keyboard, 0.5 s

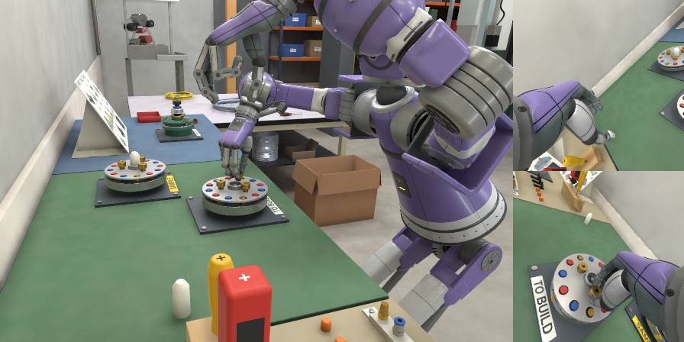R -40 342 931, 0 100 1, -54 0 -84, 14, tips 15 31 124, 23 61 125, 6 58 125, -10 43 56. L -35 93 613, 0 100 0, 99 0 10, 44, tips 15 -17 124, 24 -76 126, 6 -76 125, -10 -40 66. Base. Camera 436, 1 34 94, 100 -2 0

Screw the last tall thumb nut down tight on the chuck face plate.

R> f3 w2 e9 x14
